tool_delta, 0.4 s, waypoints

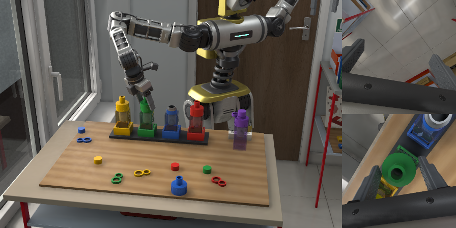R -94 695 1606, 29 93 23, 62 1 -78, 64. L 639 392 1885, 0 100 0, 88 0 48, 110. Base. Camera 847, 0 42 91, 100 0 0

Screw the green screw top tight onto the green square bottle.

R499501502506457466500 L500500500 B500500500
